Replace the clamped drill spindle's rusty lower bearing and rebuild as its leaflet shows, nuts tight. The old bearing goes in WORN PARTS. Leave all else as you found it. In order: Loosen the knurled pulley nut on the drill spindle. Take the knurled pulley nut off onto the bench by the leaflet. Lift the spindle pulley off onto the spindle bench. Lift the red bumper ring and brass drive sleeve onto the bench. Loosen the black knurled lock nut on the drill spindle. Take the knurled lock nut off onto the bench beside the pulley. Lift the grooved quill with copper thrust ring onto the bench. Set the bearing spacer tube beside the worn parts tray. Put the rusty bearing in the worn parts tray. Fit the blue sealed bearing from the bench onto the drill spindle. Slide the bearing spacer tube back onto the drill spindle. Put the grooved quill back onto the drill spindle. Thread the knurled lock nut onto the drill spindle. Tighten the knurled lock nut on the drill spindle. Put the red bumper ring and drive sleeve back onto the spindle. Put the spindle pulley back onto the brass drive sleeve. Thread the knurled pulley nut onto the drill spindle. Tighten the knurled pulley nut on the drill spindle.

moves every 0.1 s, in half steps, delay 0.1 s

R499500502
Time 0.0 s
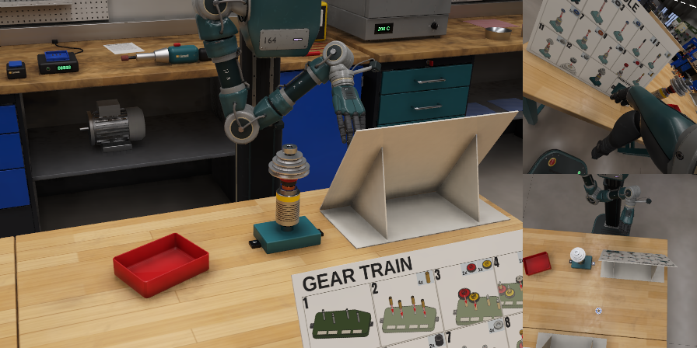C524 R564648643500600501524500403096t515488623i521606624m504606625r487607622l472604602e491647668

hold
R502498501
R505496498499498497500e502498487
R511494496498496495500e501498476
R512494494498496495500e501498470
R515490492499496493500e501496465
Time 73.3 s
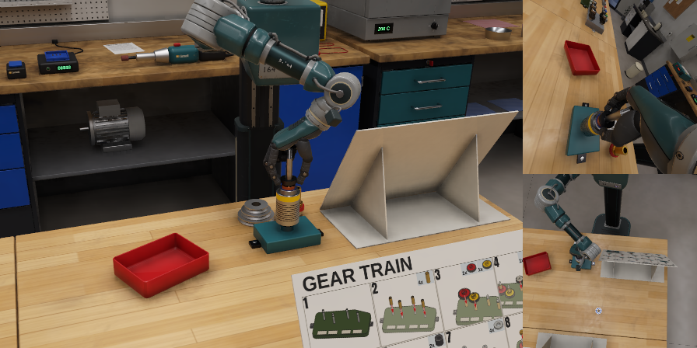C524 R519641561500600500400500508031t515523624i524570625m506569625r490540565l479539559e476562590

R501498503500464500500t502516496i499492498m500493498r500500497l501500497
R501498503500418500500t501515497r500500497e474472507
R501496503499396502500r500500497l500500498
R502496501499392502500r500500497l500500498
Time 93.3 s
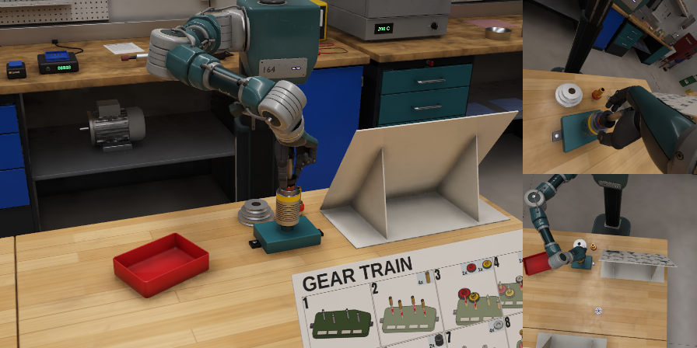C524 R519640561499600500544500590049t515515624i524578625m506578625r490540565l478540559e455579589

R501496503499610497500l501499501
R501498503499612497500
R501498503499610497500e425466539
R501498503499596497500
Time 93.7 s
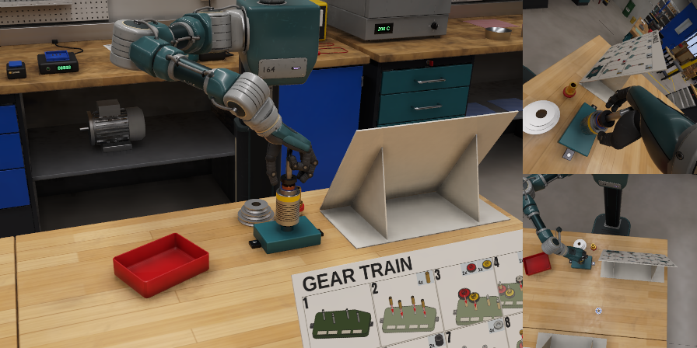C524 R519640561499600500596501527049t515515624i524578625m506578625r490540566l479539560e434576596

R503496504499584497500e474444525
R505498504498576499500e497424521
R505498504498562499500e514420516
R502498505499552497500
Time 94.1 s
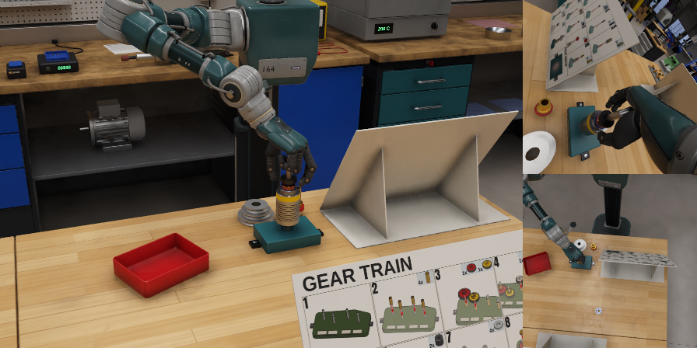C524 R519640561499600500594501467049t515515624i524578625m506578625r490540566l479539560e428563602

R500498504500550500500e521452508
R500498504500550500500e508486502
R501500503500558500500e495524493
R502500501500568500500e494542486
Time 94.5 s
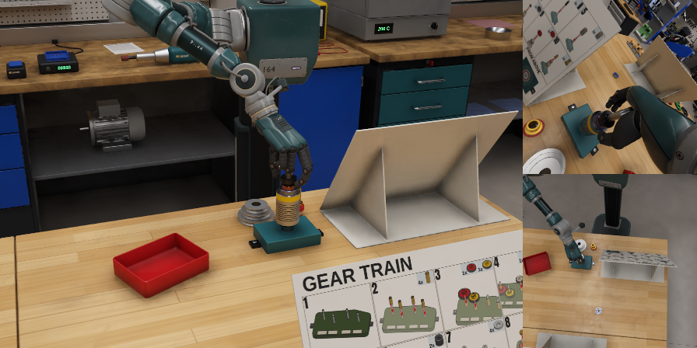C524 R519640561500600500575501434049t515515624i524578625m506578625r490540566l479539560e432552604

R502498501499574497500
R504498502499586497500
R505498503500602500500e573492469
R505500503500610500500
